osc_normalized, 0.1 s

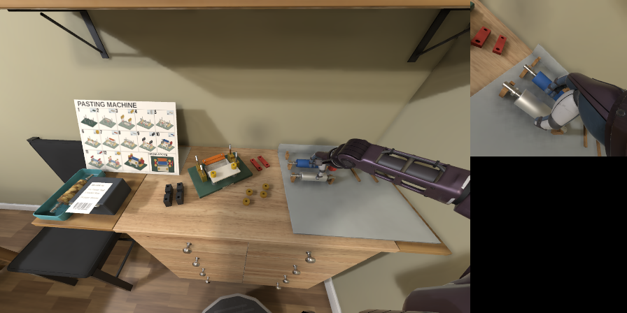R 484 -387 73, 0 1 -100, 97 -22 0, 49, tips 12 9 104, 20 70 105, 6 70 105, -8 34 55, -18 33 50. Base. Camera 132 -17 525, 72 -12 -68, -16 -99 0

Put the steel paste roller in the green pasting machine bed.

[0.004, 0.000, -0.033, 0.000, 0.000, 0.000, -0.22, 0.000, 0.000, 0.000, 0.000, 0.000, 0.000, 0.000, 0.000, 0.000, 0.000, 0.000, 0.000, 0.000, 0.000, 0.000, 0.000, 0.000, 0.000]
